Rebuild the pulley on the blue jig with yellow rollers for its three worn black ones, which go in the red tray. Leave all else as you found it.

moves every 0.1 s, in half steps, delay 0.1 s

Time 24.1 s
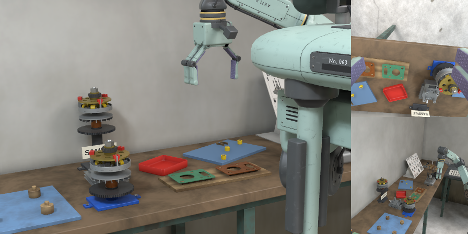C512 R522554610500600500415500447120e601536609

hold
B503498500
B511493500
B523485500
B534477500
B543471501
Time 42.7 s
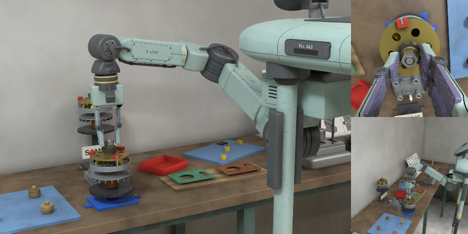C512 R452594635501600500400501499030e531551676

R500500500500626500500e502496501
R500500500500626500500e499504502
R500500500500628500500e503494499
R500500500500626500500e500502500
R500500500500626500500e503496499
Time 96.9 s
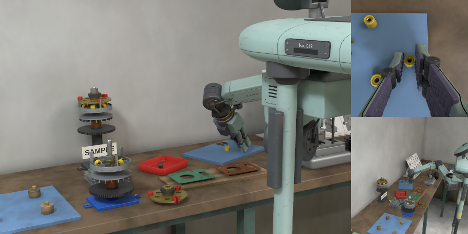C512 R555630744543578546574500432017e611564681

R461494474500444500500
R452500466500430500500
R449502467500428500500
R447502466500424500500
R447502466499426502500
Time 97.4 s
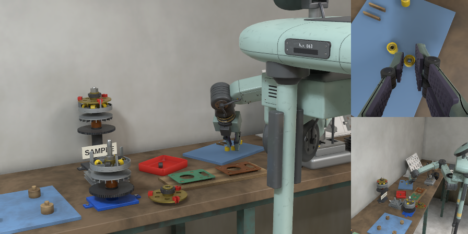C512 R544628737514578562598500479017e622562673

R453504468499432502500
R457506473499440502500
R472514483500460500500
R488520493497482501500
R497516503484496497500
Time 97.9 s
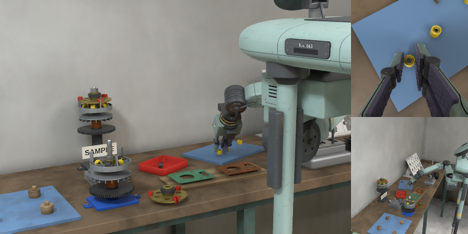C512 R535630730483578561596500527017e630566668

R500504511466500492500
R499502517450500485500
R496500520438500482500
R494500519432500481500
R494502519429500482500
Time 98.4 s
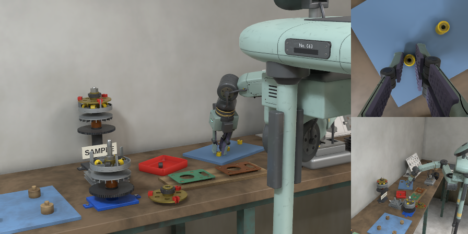C512 R534631734492596527596500528018e616563678

R494506519430500480500
R494510519434500482500
R492514518446500485500
R495516517462500488500
R496514509480500491500
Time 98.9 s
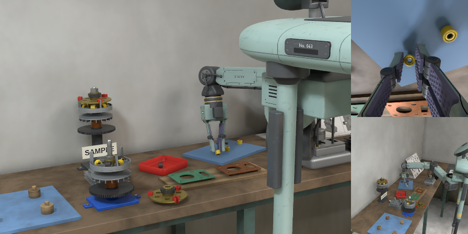C512 R533631738507595471596501528018e588572691

R498512504493500497510
R500510500500500500508
hold
hold
R503506499
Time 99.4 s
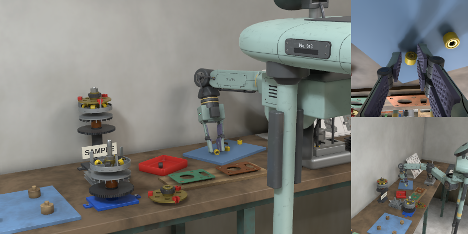C512 R532632739509593465596501528025e584573692

R503496499
R503484499501500498500
R502478501504488500500
R501480498507472503500
R500490496513446506500
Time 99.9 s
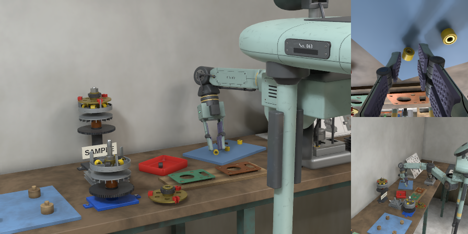C512 R532629739511594467594500533026e585570691

R501494494516422509500
R501496494516408514500
R502496495514404517500
R502498495513402521500
R502498495510406522500
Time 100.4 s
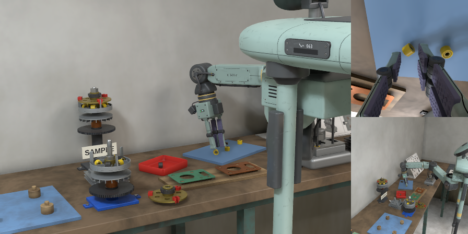C512 R532628738516598491548501588026e596567688

R504498495506408522500
R505498498502412521500
R503500497500432515500
R503500499498456510500
R501500498498478505500
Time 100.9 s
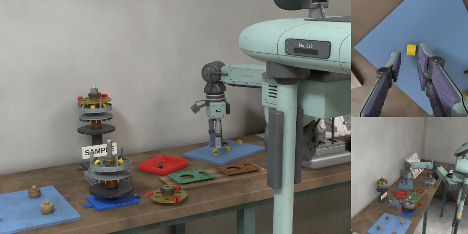C512 R533627737502600501478500598026e607571685

hold
R500500500500500500500
hold
hold
R499502502500510500500
R498506504500520500500
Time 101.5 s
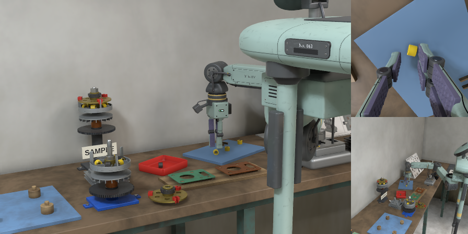C512 R533627737500600500475500597026e607571685

R498512504500528500500
R498514504500532500500
R499516502500522500500
R499514502
R500508500500502500500
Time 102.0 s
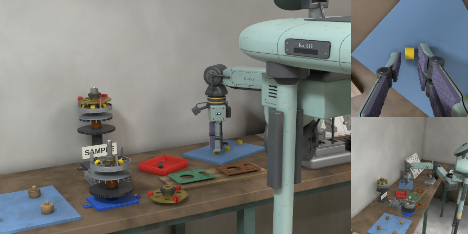C512 R533631737500600500494500600026e606572685

hold
R500500500
R500500500500500500482
hold
hold
hold
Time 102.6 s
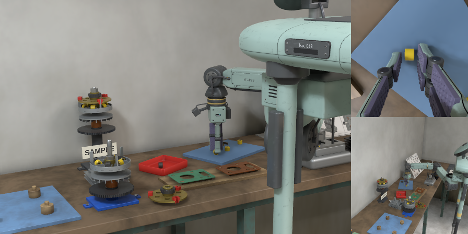C512 R533631737500600500494500600018e606572685

hold
hold
hold
hold
hold
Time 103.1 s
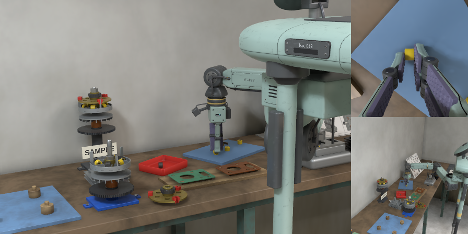C512 R533631737500600500494500600013e606572685

hold
R500484500500498500500
R497464497500492500500
R482436481500478500500
R465420461500462500500
R441416439500444500500
R430424426500434500500
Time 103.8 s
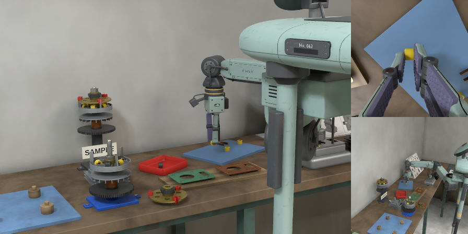C512 R528617732500600500475500597013e604565684

R421434415499428497500
R418440409498424499500
R418448409498424499500
R416452408500424500500
R416454408500424500500
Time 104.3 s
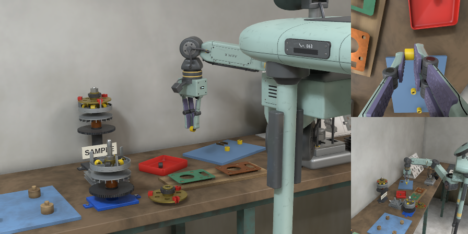C512 R508602710501600500422500562013e591559687

R415456406499422502500
R414458408497420501500
R414462408498422499500
R414464408500422500500
R414466408500422500500
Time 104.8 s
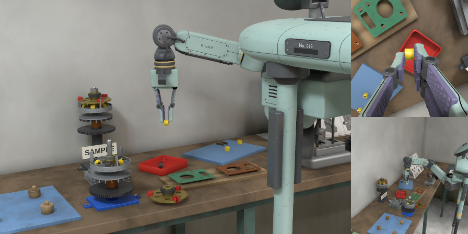C512 R486591686501600500400501497013e570556688

R413468405499418502500
R409470403499418502500
R410476401500420500500
R412484402500428500500
R411498404499444502500
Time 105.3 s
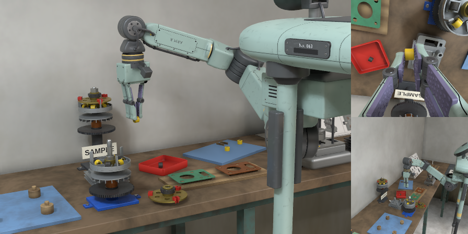C512 R464583661501600500426501433013e542555683

R413510405499460502500
R424536419499480502500
R441556435501492503500
R464560462
R485546485
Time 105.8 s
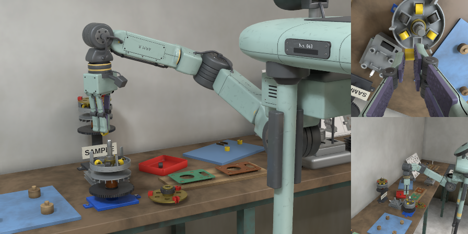C512 R445591640500600501445501416013e523558675

R498526499
R501510503
hold
R500500500
R500502500
R500510500
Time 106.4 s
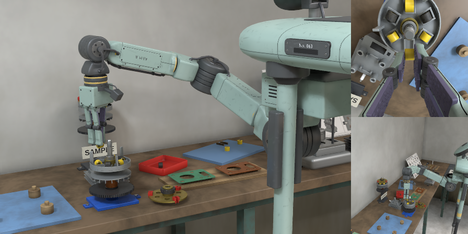C512 R445595639500600501445500417013e523560676

R502520501
R502532501
R499538502
R499534502
R500526500
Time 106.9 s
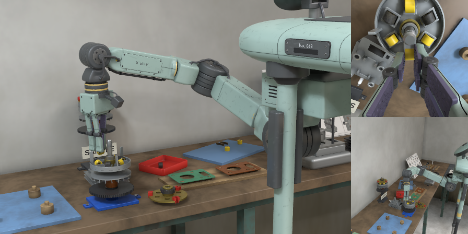C512 R445602640500600501445500417013e524563677

R501518498
R500514500
R500510500
hold
R500500500
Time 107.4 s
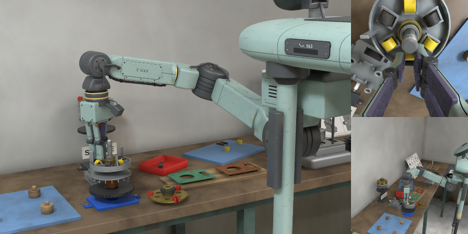C512 R445606640500600501445500417013e524565678

hold
R500500500500500500510
R500500500500500500504
hold
hold
R500498500
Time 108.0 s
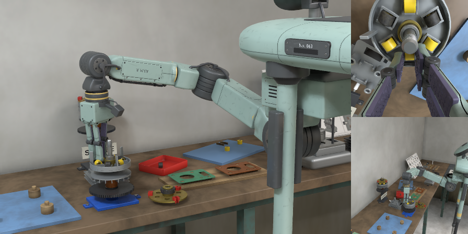C512 R445606640500600501445500417017e524565678

R500484500
R500468500
R500448500500506500500
R503436499500520500500
R510434498498552499500
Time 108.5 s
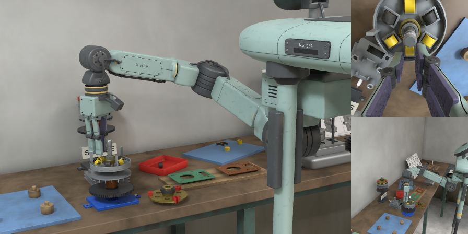C512 R445598640500600500442500418017e524560676

R519442497498582499500
R524456500501602498500
R527470499501612498500
R527482499500618500500
R529486498500618500500e530476502
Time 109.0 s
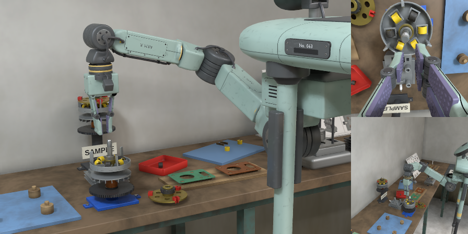C512 R450587639500600500401500485017e530549674

R529492499498616499500e526484505
R528498497498616499500e522498510
R527506499500610500500e523500512
R528518497500598500500e518518519
R524538500498570499500e517524521
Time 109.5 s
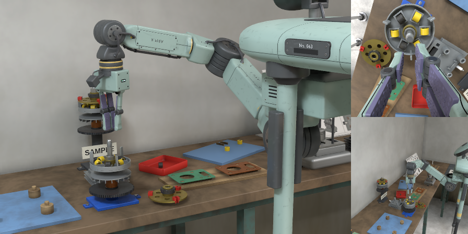C512 R457586639500600500433500574017e537548677

R520556500498542499500e515526520
R511554500500518500500
R507542499500506500500
R503524499
hold
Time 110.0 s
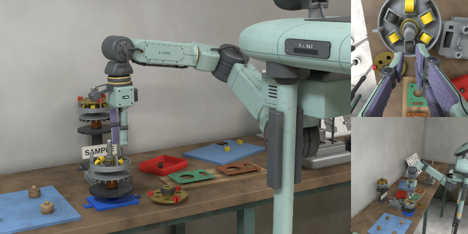C512 R461598638500600500455500589017e539553681

hold
hold
hold
R500510500
R499522502
R499532502
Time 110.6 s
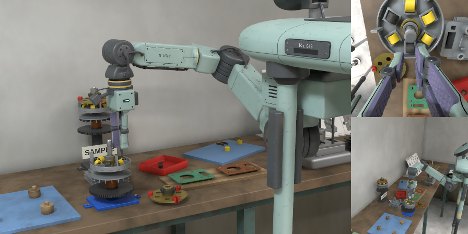C512 R461600639500600500455500589017e539554681

R500534500
R500528500
R500520500
R500510500
hold
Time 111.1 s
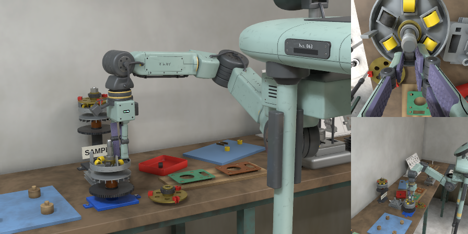C512 R461606639500600500455500589017e539556682

hold
R500500500500500500490
hold
hold
hold
hold
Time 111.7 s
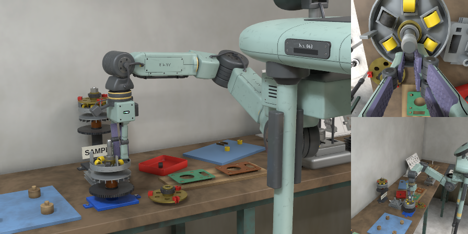C512 R461606639500600500455500589014e539556682

hold
hold
hold
R500484500
R500468500
R500452500
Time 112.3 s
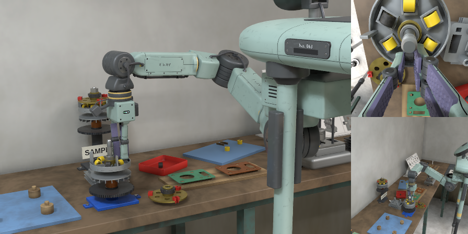C512 R461604639500600499455500589013e539555682

R500444500
R502422505
R506408516
R516416538
R525444561
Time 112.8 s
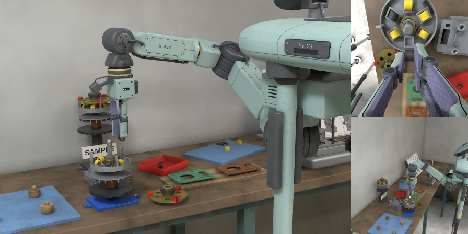C512 R461586641500600499455500589013e541547679

R536490588
R543532602
R544566603
R542582599
R541590596
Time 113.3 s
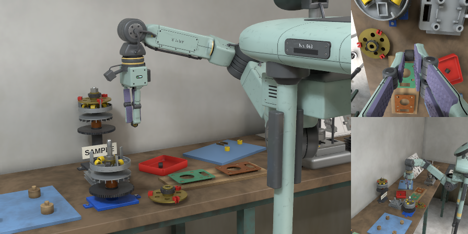C512 R471590664500600499455501589013e557556687

R539590591
R540592592
R539590591
R538588589
R534582581
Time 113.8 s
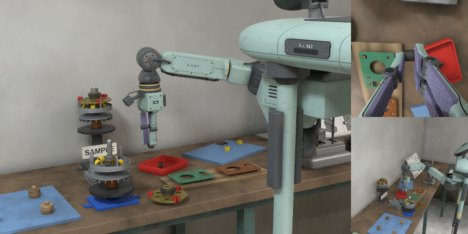C512 R481613687500600499455501589013e570570692

R525562561
R517540540
R507518518
hold
R500498500
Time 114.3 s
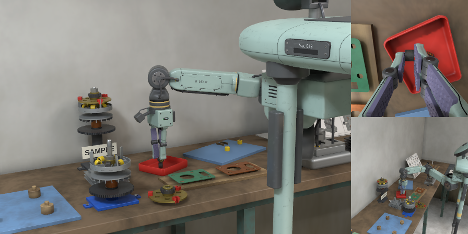C512 R486625699500600499455501589013e575575693

hold
hold
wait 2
R498500499
hold
hold
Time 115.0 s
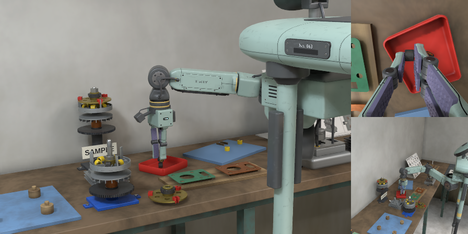C512 R485625699500600499455501589013e575575693

hold
R500510496
R501520494
R500530496
R500532500
R500526500
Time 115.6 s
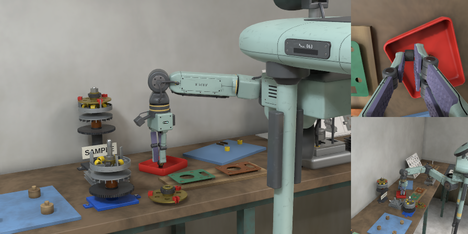C512 R485629698500600499455501589013e575577694

R500518500
R500508500
hold
hold
R500500500500500500510
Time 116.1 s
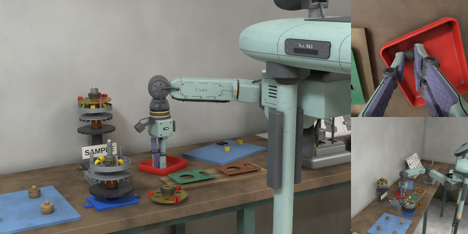C512 R485632698500600499455501589013e575579694

R500500500500500500509
hold
hold
R500496500
R500484500
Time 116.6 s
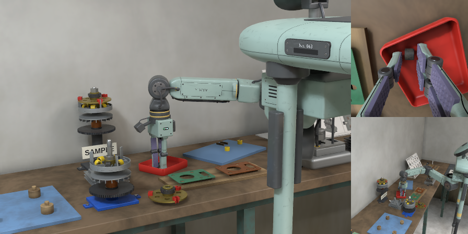C512 R485632698500600499455501589022e575578694

R499472502500502500500
R503464508499512502500
R508464517498524504506
R516454538498550510500
R523440558497576516500e543484493
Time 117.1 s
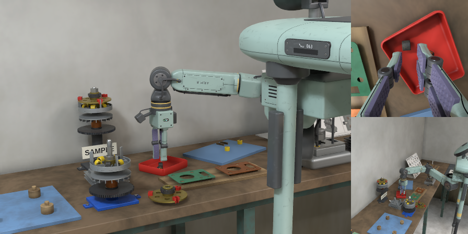C512 R487623702497600499472500596027e578574693

R531430575499598522500e555482489
R535428583501608522500e555470485
R538428587508612521500e550458481
R543430587513616521500
R548440580516616518500
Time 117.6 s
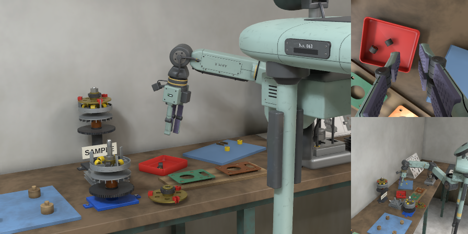C512 R496605723482597514561500579028e591566689

R554452572520614515500
R563464565522618510500e517450477
R570476555524616506500e502476490
R578490547524614500500e489480495
R583500541524614495500e473474497
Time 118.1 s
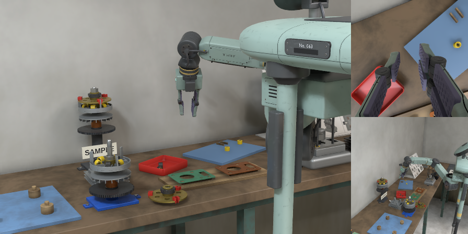C512 R512597739505591542599500489028e594556685

R590510533524614491500e463474499
R593524528521612487500e454486506
R592550523515602485500e454500510
R587572521512590483500
R568596515506566485500
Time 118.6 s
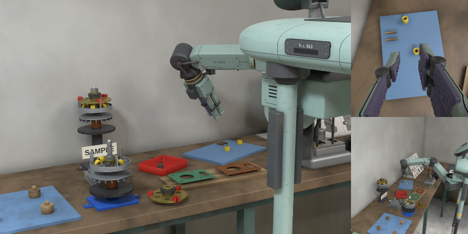C512 R536606746551581530551501414028e585555686

R542606508504542491500
R523590503502520496500
R508560501501508498500
R501528498
R498510499
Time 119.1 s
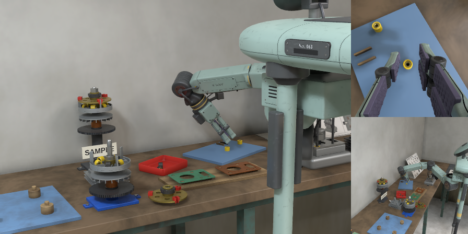C512 R542624747560578520532500405028e582565690

hold
hold
hold
R499508502
R498518505e494496499
R498526505e489492500
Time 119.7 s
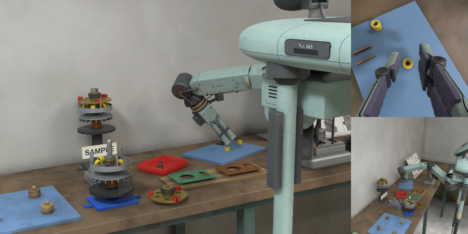C512 R541625748559578521532500405028e582565690

R499526502e494496499
R500522500
R500516500
R500508500
hold
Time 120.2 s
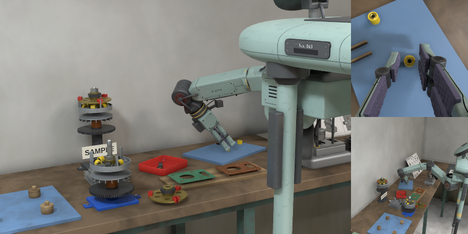C512 R541631748559578521532500405028e581565690

hold
R500500500500500500486
hold
hold
hold
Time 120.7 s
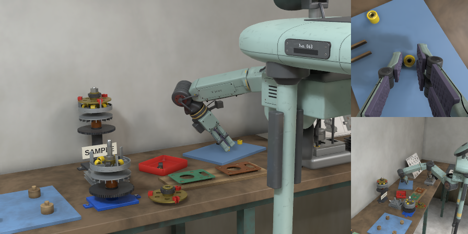C512 R541631748559578521532500405018e581565690

hold
hold
R496488500500496500500
R488480497500492500500
R467480490500478500500
R446492483500464500500
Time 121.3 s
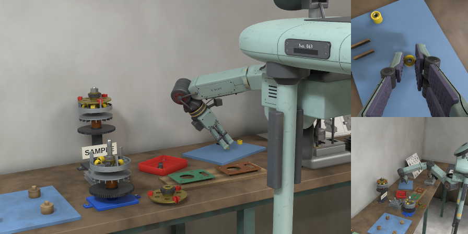C512 R539628747558578525539500408017e581563690

R430498480500452500500
R427500481500450500500
R426500479500448500500
R430500480500450500500
R434502482499454502500
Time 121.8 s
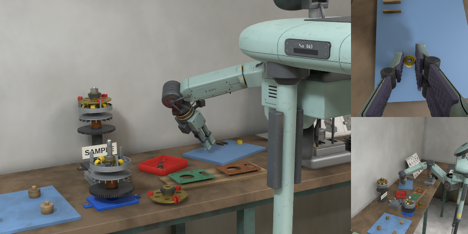C512 R520628742542577547574500433017e579560689

R446504485499462502500
R467512490500476500500
R486518496497490501500
R498514504485498509500
R505502509472500518500
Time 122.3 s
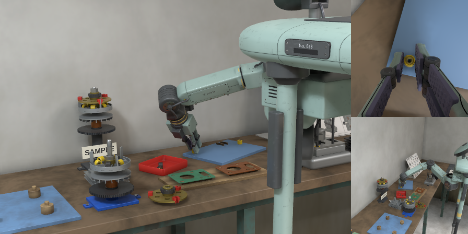C512 R512631740531580551586500449017e579561689

R510494513457500529500
R511496516445500535500
R512498518437500538500
R510502517437500538500
R510504517439500539500
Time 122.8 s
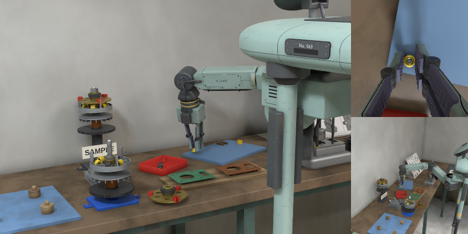C512 R515630744505600507586500448017e588571691

R512508518442500538500
R510510517451500531500
R507510514464500521500
R505506509482500512500
R503504503494500504510
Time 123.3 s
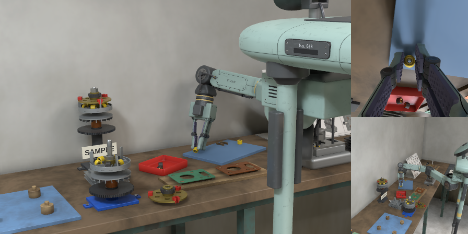C512 R517632748481593469585501448017e582582694

R502502501501500498509
R500502500
hold
R500498500
R500488500
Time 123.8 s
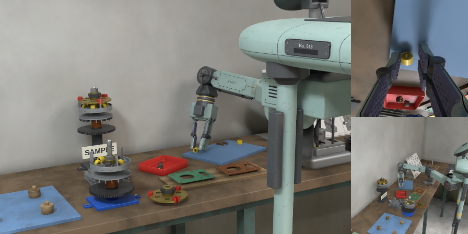C512 R517632748481593469586500448026e582582694

R500478500500498500500
R498476499503486499500
R496482498505470498500
R496490498513446495500
R496496498519424495500
